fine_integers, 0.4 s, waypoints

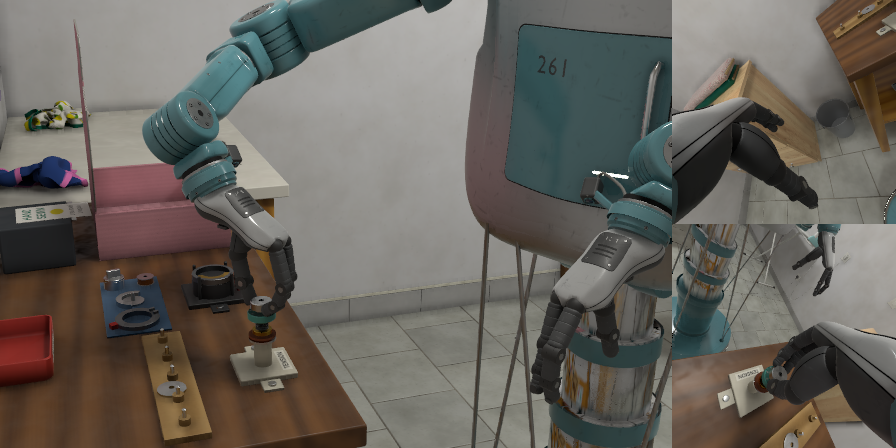R 413 -228 893, 0 0 -100, -21 98 0, 18, tips 16 30 124, 24 63 125, 6 64 125. L 280 119 900, 0 0 -100, -100 0 0, 96, tips 15 12 123, 21 -106 124, 4 -106 125. Camera 952 517 1306, -63 -71 -33, -75 66 0
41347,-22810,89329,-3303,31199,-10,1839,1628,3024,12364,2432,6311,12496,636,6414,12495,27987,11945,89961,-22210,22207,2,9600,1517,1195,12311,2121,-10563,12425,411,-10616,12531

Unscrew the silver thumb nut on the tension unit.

41397,-22682,89440,-17607,26005,-56,359,1528,4724,11864,2264,5424,12218,603,5541,12082,27993,11954,89953,-22214,22212,1,9600,1517,1195,12311,2121,-10563,12425,411,-10616,12531
